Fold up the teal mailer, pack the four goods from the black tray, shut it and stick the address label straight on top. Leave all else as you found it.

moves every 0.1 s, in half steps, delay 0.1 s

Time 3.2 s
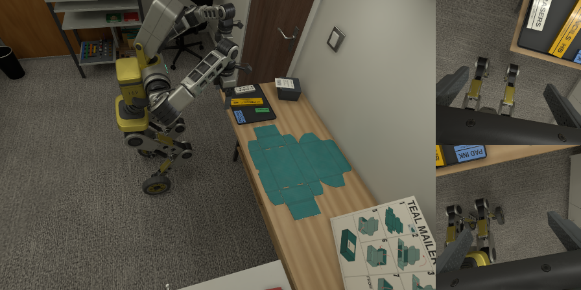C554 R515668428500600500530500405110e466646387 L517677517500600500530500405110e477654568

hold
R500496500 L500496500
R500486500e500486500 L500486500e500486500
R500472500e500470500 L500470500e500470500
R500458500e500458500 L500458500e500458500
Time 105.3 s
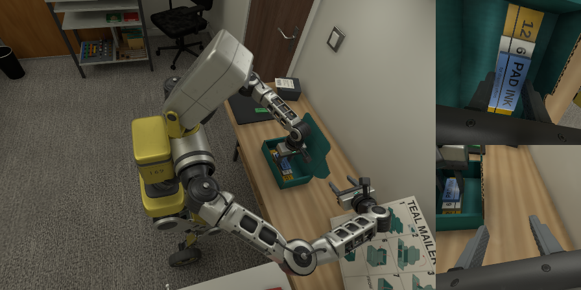C554 R628693352498553585591465524060e562665278 L587720387500600501404500473039e541657441

hold
hold
L500492500
L500476500
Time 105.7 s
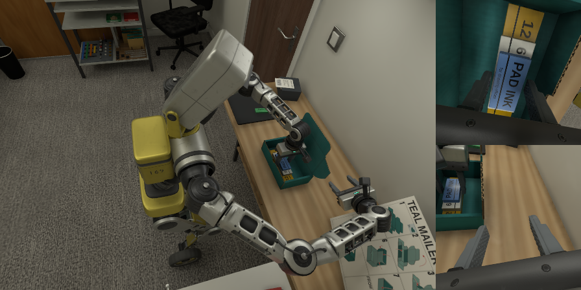C554 R628693352498553585591465524060e562665278 L587720387500600500404500473049e541658442

L499454501
L499432504
L495430520500494500500
L484454548501478501500
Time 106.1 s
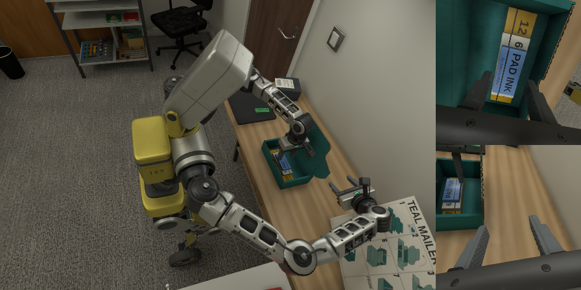C554 R628693352498553585591465524060e562665278 L587709388500600500404500473049e541654443

L477478572500466500500e474480570
L474492584500464500500
L473500585500464500500
L473504582501464501500
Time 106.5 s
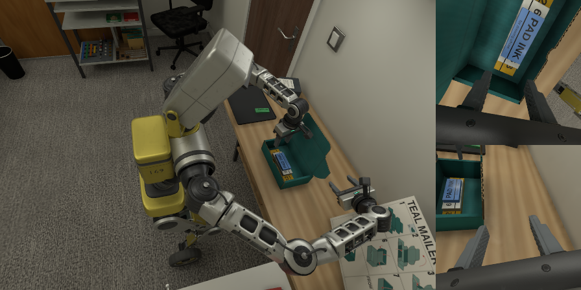C554 R628693352498553585591465524060e562665278 L582704403501600500413501451049e536649456

L473502582500462503500
L474500584499462501500e453494563
L473500585500464500497
L475500585501464501497
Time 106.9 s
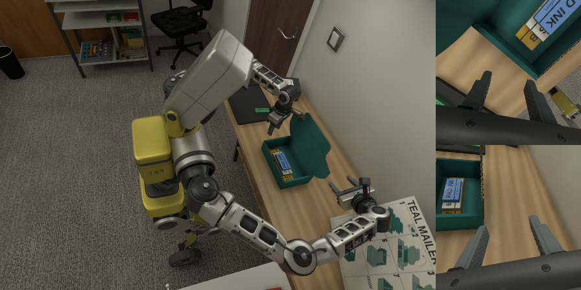C554 R628693352498553585591465524060e562665278 L576705421500600499430500428049e526649471

L478504585501464501500
L485508586500464500500
L491510586500462500500
L497512586500462500500
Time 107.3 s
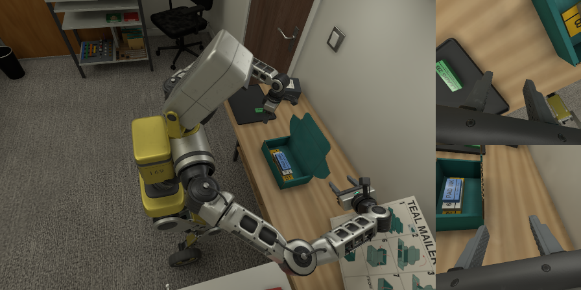C554 R628693352498553585591465524060e562665278 L572706440501600500453500412046e515650482

L504514588501464501500e466502523
L509516588501464501500
L512516582500464500500
L509516573500464500500
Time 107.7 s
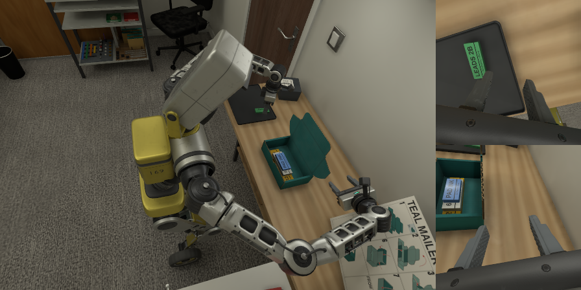C554 R628693352498553585591465524060e562665278 L573709459500600500479500402046e507652487

L509514562500462500500
L506510548501462499500
L505506532501470499500
L503502514500484500500
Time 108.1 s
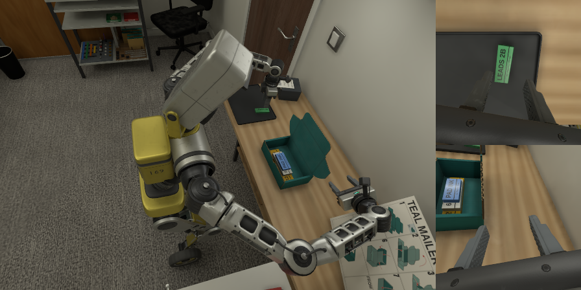C554 R628693352498553585591465524060e562665278 L574712471500600500506500400046e505654489

hold
L500500500
hold
L500508500
L500528500500498500500
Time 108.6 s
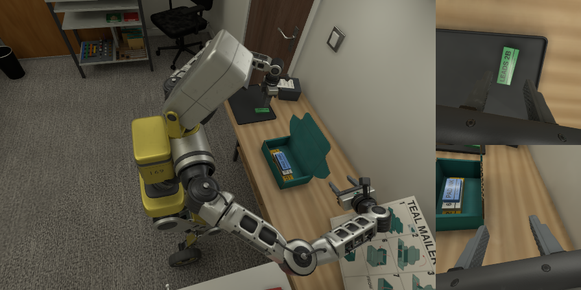C554 R628693352498553585591465524060e562665278 L575712472500600500510500401046e505654489

L497544500
L499550501e501512499
L500546500
L500540500
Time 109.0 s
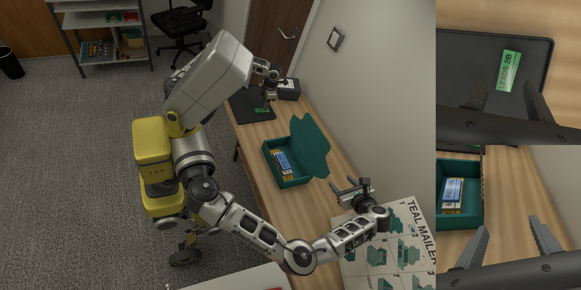C554 R628693352498553585591465524060e562665278 L574721472500600500511500401046e505657489

L500534500
L500522500
L500512500
hold
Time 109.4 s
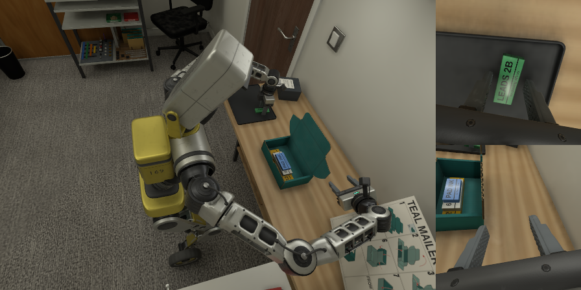C554 R628693352498553585591465524060e562665278 L575727472500600500511500401046e505659488

hold
L500500500500500500460
L500500500500500500460
L500500500500500500460
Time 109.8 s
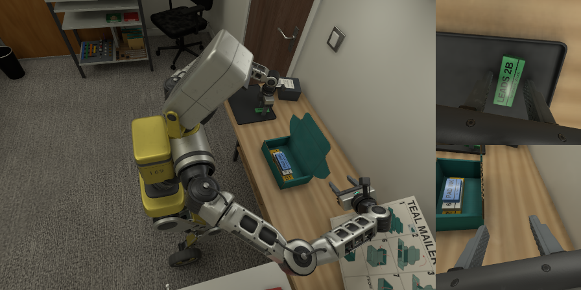C554 R628693352498553585591465524060e562665278 L574728472500600500511500401046e505660488

L500500500500500500490
L500500500500500500490
L500500500500500500490
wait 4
L500488500
L500474497500502500500
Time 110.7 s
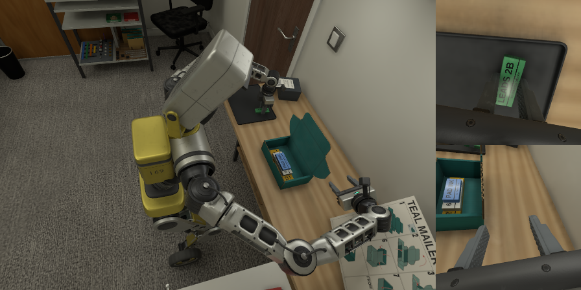C554 R628693352498553585591465524060e562665278 L574728472500600500511500401027e505660488

L499460493500514500500
L494454486500530500500
L488454472500536500500
L484458456500538500500
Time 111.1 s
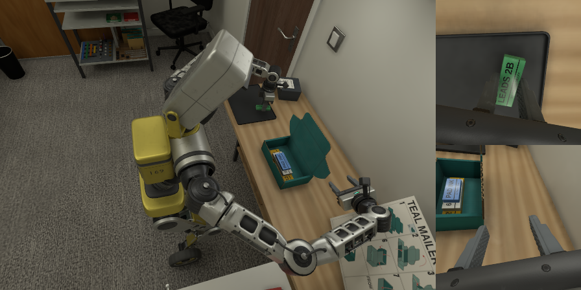C554 R628693352498553585591465524060e562665278 L574719470500600500497500400027e505657489

L480464446501538501500
L481472442500536500500e501484499
L485476438500536500500e508482494
L488480435499538501500
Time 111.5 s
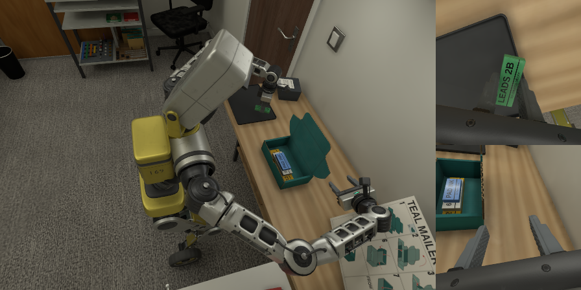C554 R628693352498553585591465524060e562665278 L570712458501600500469500405027e504654489

L495484434499538501500
L504488433500536500500
L512490433500536500500
L516494435500538500500
